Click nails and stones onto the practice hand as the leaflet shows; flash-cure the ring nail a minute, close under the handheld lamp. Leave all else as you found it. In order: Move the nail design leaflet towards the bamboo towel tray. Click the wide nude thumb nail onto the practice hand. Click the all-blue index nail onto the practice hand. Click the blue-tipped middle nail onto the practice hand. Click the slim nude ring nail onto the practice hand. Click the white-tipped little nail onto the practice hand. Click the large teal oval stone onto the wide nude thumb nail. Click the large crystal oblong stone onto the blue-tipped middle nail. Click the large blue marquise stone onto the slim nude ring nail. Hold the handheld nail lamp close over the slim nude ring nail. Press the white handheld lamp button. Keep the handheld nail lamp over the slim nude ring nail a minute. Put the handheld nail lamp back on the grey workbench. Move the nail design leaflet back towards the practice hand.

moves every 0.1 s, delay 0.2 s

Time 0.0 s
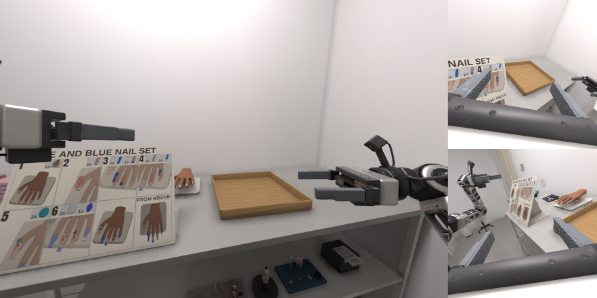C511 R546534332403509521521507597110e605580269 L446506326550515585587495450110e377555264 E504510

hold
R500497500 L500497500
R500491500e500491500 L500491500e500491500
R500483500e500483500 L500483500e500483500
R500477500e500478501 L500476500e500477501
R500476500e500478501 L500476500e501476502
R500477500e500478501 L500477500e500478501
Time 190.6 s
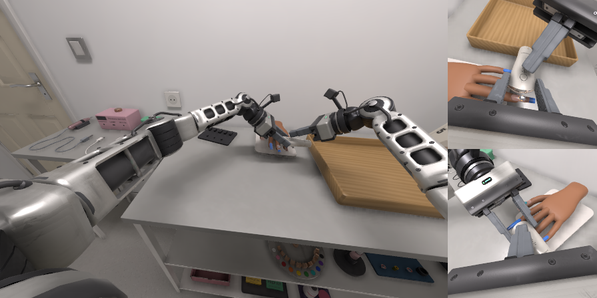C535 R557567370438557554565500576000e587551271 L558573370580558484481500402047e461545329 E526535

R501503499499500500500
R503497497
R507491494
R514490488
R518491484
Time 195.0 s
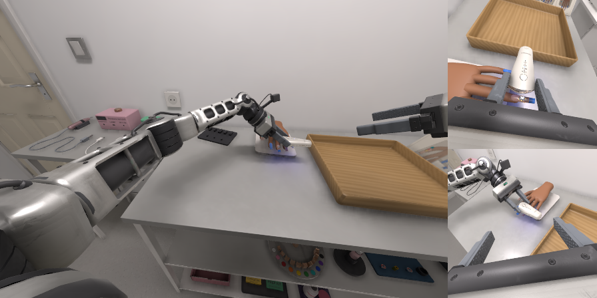C535 R586538329451553569581499558110e619554231 L558573370580558484481500402047e461545329 E526535

R516499452503512502500e509496434
R514499457502512502500e504489437
R513500461502510501500e499482439
R511500467502509501500e495473440
R507500476501506501500e494473454
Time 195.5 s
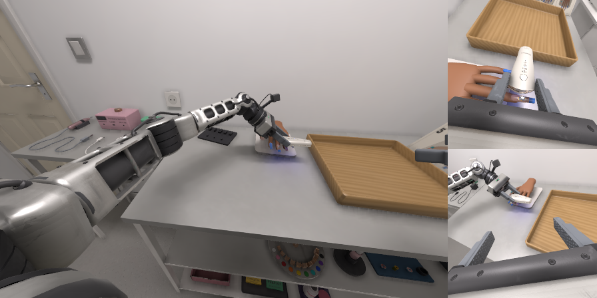C535 R594538304467548581593500538110e623551196 L558573370580558484481500402047e461545329 E526535

R504499484501504500500e494487473
R504499486501503500500e494505485
R504500486501503500500e494520493
R505500485501504500500
R506500485500504500500
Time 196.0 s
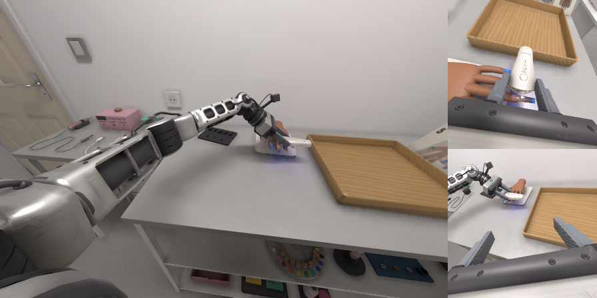C535 R598538292475545586596500528110e619548182 L558573370580558484481500402047e461545329 E526535

R508499478501506501500
R512499464502510501500
R512500464502510501500
R507500481
hold
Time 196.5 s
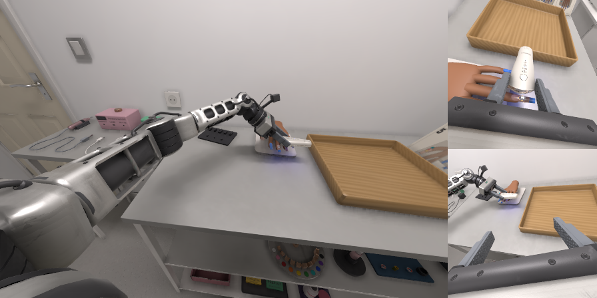C535 R603537278486542590599500515110e611569181 L558573370580558484481500402047e461545329 E526535

hold
hold
hold
hold
hold
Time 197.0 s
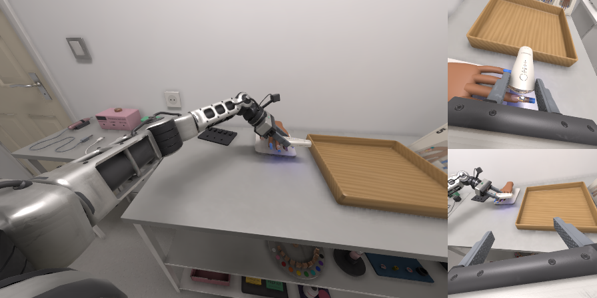C535 R604537276488542590599500513110e611570181 L558573370580558484481500402047e461545329 E526535

hold
hold
hold
hold
hold
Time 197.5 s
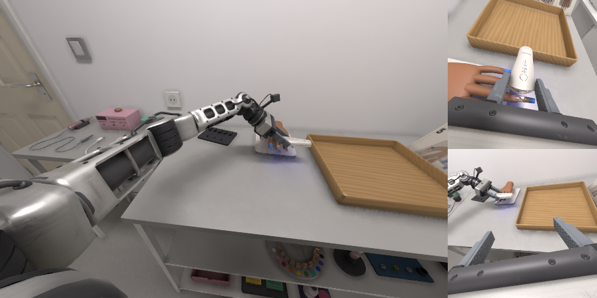C535 R604537276488542590599500513110e611569181 L558573370580558484481500402047e461545329 E526535

hold
hold
hold
hold
hold
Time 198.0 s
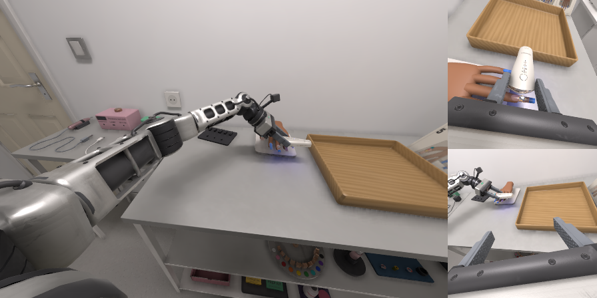C535 R604537276488542590599500513110e611569181 L558573370580558484481500402047e461545329 E526535

hold
hold
hold
hold
hold
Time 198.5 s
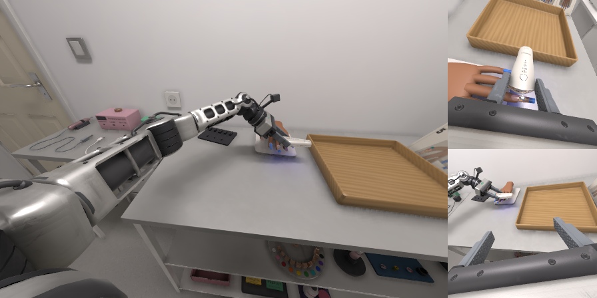C535 R604537276488542590599500513110e611569181 L558573370580558484481500402047e461545329 E526535

hold
hold
hold
hold
hold
